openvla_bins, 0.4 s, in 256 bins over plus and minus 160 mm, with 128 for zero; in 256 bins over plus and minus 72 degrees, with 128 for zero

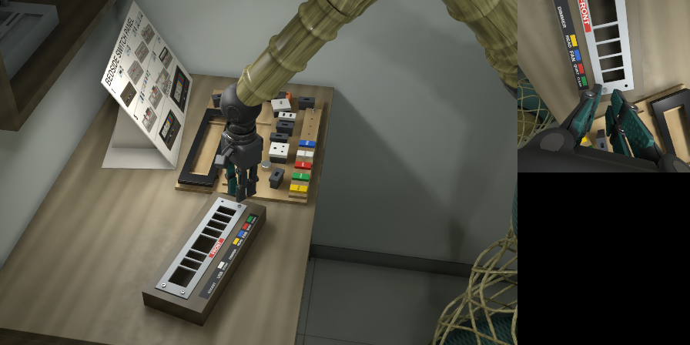R -38 35 1467, -1 76 65, -63 -51 59, 18. Base. Camera 1868, 0 -76 -65

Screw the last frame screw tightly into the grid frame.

129 119 120 128 128 128 42 128 128 128
